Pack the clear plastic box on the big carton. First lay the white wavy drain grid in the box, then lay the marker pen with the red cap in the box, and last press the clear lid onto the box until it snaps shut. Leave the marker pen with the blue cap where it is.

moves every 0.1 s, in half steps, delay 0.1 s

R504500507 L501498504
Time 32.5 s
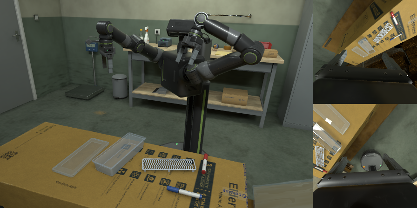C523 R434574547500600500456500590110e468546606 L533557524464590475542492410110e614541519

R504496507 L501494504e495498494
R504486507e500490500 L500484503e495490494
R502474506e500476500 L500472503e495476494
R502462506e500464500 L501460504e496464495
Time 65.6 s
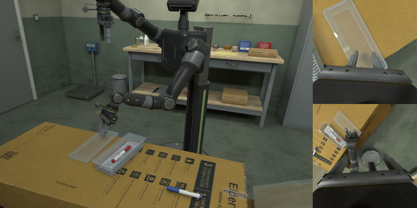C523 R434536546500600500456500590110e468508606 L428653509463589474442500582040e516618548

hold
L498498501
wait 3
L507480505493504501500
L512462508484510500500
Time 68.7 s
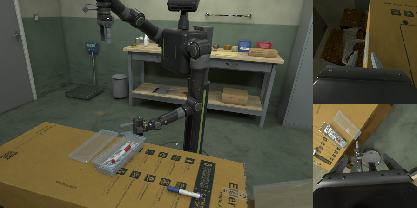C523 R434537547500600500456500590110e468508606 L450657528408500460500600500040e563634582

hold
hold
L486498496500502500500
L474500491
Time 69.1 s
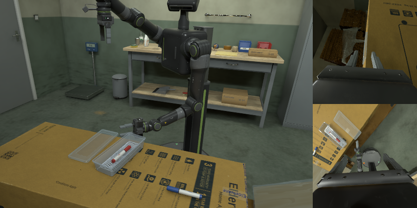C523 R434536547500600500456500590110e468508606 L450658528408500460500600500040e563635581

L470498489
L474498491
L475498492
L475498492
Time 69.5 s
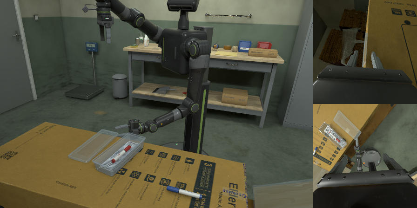C523 R434537547500600500456500590110e468508606 L443659526408500461500600500040e557635577

L478496492
L482496494
L490498498
L497498500
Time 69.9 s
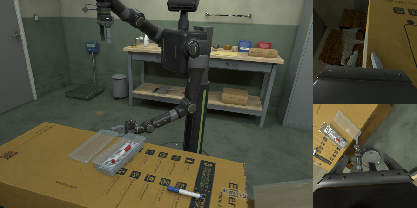C523 R434537547500600500456500590110e468508606 L439658524408500461500600500040e552634574

hold
hold
L501498502500500500460
hold
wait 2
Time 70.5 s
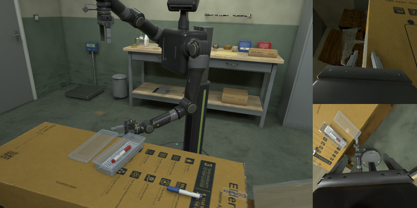C523 R434536547500600500456500590110e468508606 L439659523408500461500600500040e552634574

hold
hold
hold
hold
L500474503
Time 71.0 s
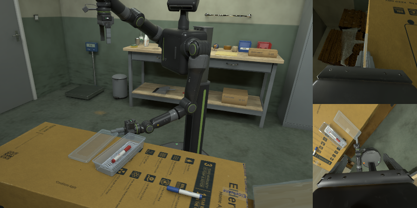C523 R434537547500600500456500590110e468508606 L439659523408500461500600500008e552634574

L503450503
L510446497500500500500
L518454487
L520456486
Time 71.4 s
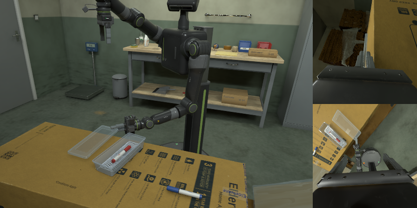C523 R434537547500600500456500590110e468508606 L439651523408501461500600501008e555634575

L530460477498502501500
L555464459
L573468447501502502500
L580470446503504500500
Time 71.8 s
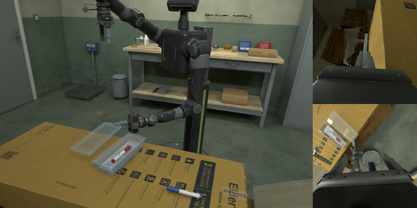C523 R434537547500600500456500590110e468508606 L447643516408500461500600500008e562635571

L581472448502506499500
L580480449502508496500
L575488450503510497500
L569488455502508499500
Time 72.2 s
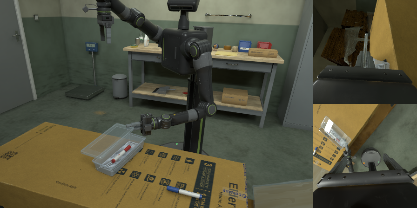C523 R434536546500600500456500590110e468508606 L467639502406502467501600502008e585629553

L559488464500506500500
L542488475500504500500
L522490486501502502500
L509494495
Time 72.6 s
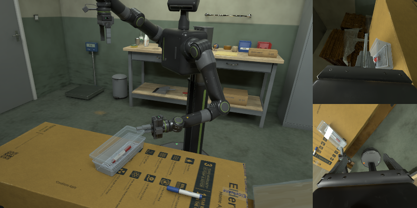C523 R434536546500600500456500590110e468508606 L478637495404503471502600503008e595623544

hold
hold
hold
L500504503500500497500
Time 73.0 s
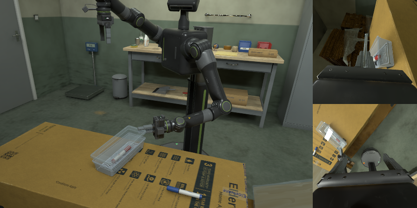C523 R434537547500600500456500590110e468508606 L479637494404503471502600504008e595623544

L500510503
L501510502502500499500
L501510502503500497500
L501508502
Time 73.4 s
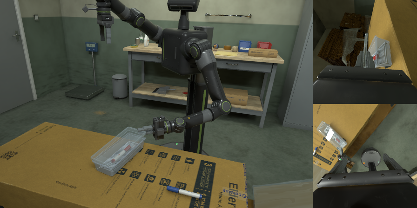C523 R434536546500600500456500590110e468508606 L479639494404504471503600504008e595623544

L501504502502500499500
L500502503
hold
hold
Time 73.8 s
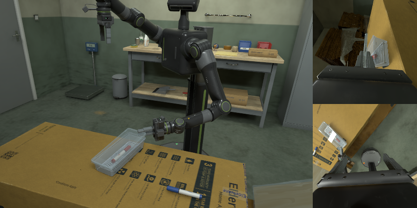C523 R434536546500600500456500590110e468508606 L479641494404506471504600506008e594623545

hold
L501498502500500500510
L501498502500500500507
hold
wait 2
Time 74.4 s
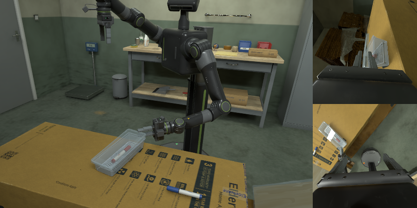C523 R434536547500600500456500590110e468508606 L479640494404506471504600506018e594623544

hold
hold
hold
hold
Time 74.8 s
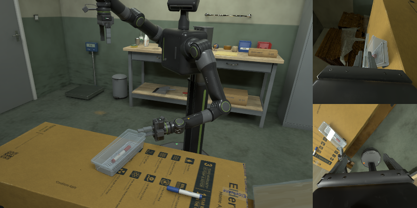C523 R434537546500600500456500590110e468508606 L479641494404506471505600506015e594623544

L513496518
L521496532
L525498539
L522496539498502501500
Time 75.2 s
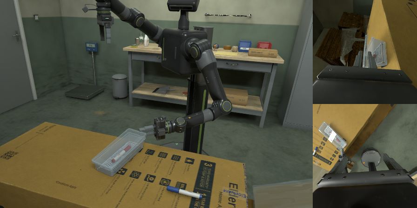C523 R434537546500600500456500590110e468508606 L481640497404506471505600506015e597623547

L516480531494504500500
L508464519489508496500
L495470504478518490500
L484482490467524486500
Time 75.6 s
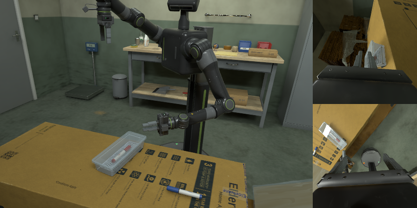C523 R434536547500600500456500590110e468508606 L484637503404506474506600502015e602622550

L480488483463526484500
L483492483462528482500
L487494482462526480500
L490494482461524478500
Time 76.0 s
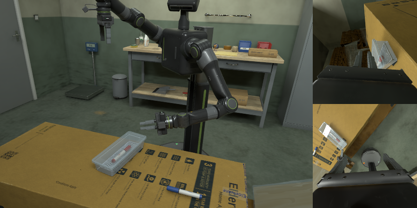C523 R434537546500600500456500590110e468508606 L480634500401513491515595473015e600617536

L491494484461524478500
L491494484462524480500
L493496482461522478500
L493498480459520477500
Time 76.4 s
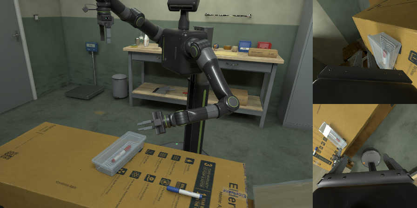C523 R434536546500600500456500590110e468508606 L478633496404529503522580443015e597611525

L495496478459520477500
L492496478459518477500
L487500475461516475500
L480502470463514471500
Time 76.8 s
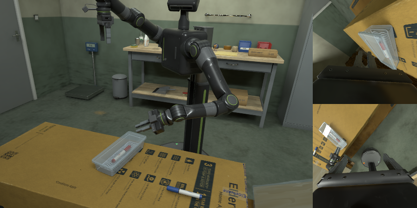C523 R434536546500600500456500590110e468508606 L476633489413549505523550417015e590606515

L472504461466508466500
L462510451471500462500
L451516447480492457500
L446522448488486455500
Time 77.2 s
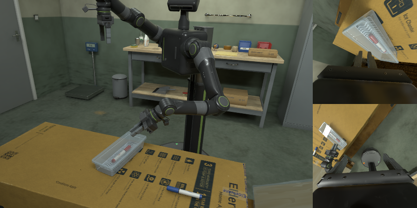C523 R434536546500600500456500590110e468508606 L469636479429571494529522407015e570608512

L456520454492484457500
L471516462492486460500
L485510473493490470500
L493504485495494481500
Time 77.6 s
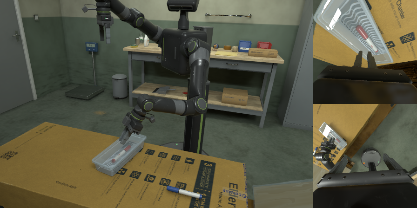C523 R433537546500600500456500590110e468508606 L460640470453587484542506409015e550608512

L499502496497496490500
hold
hold
hold
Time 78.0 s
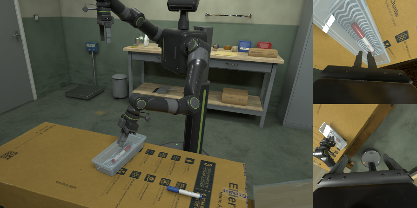C523 R434536546500600500456500590110e468508606 L460641467462591481545500411015e543607513

hold
L501498502
L501502502
L501506502
L503508503
L503510503
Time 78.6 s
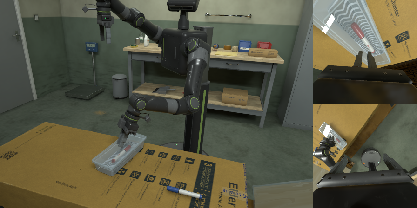C523 R434536546500600500456500590110e468508606 L459642467462590481545500411015e543607513

L500510503
L500508503
L503508503
L503512503
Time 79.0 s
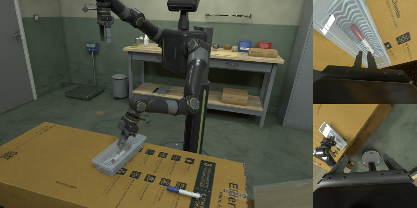C523 R434536546500600500456500590110e468508606 L459644467462590481545500411015e543608514

L501518502
L501522502
L501524502
L503530503
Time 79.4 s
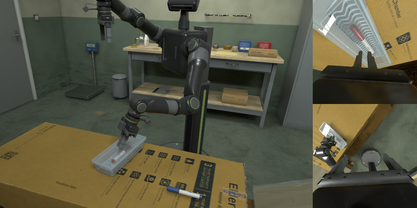C523 R434536547500600500456500590110e468508606 L459644467461590480545500411015e543608514

L504534502
L499502498500500500500
L501502502503500497500
hold
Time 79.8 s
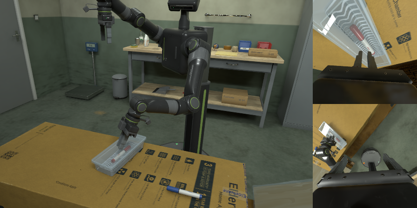C523 R434537547500600500456500590110e468508606 L459644467461590480545500411015e543608514

R505496509
L504502505
hold
hold
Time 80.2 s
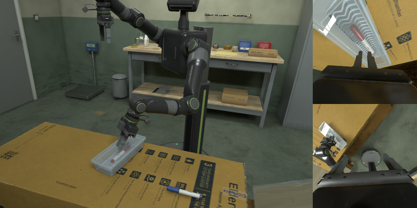C523 R434536546500600500456500590110e468508606 L459644467461590481545500411015e543608514

L507490505
L507470505500500497500
L503464503
L500478503
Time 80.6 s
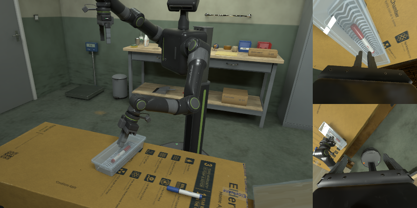C523 R434536546500600500456500590110e468508606 L460640467462591481545500411015e543607512

hold
hold
R505502509 L503494503500500500540
L503476503500500500540
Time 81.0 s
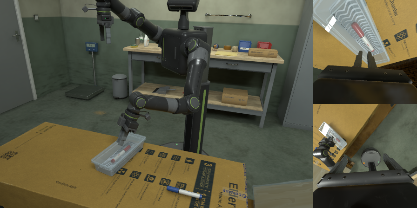C523 R434536546500600500456500590110e468508606 L459639467462591481545500411015e543607512

L505454506498500501540
L514436517495500504540
L526428531494500508540
L539428543491500511540
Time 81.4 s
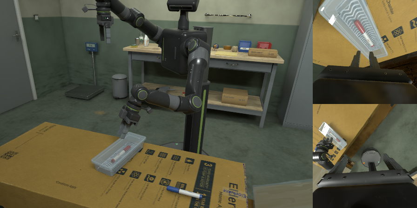C523 R433536546500600500456500590110e468508606 L462629470460589479545499411033e545605510

L547436550488500510540
L545446548488500510540
L539454543491500511540
L527464532494500508500
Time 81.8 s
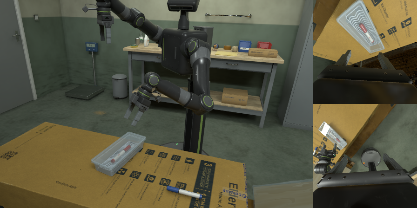C523 R434536546500600500456500590110e468508606 L471615479453583471545494411091e558604508

L518476521494500505500
L510488512
hold
hold
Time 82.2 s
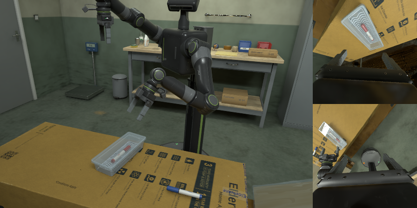C523 R434537546500600500456500590110e468508606 L474611483450581468546493411109e564603506

hold
hold
hold
hold
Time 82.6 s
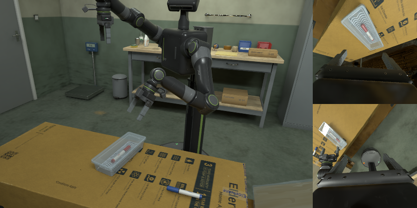C523 R434536546500600500456500590110e468508606 L474611483451581468546493411109e565603506

hold
hold
hold
hold
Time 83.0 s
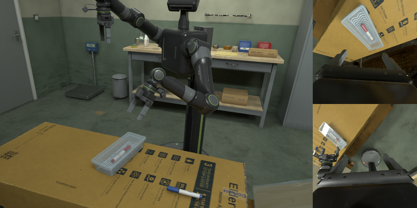C523 R434536546500600500456500590110e468508606 L474611483451581468546493411109e565603506

done
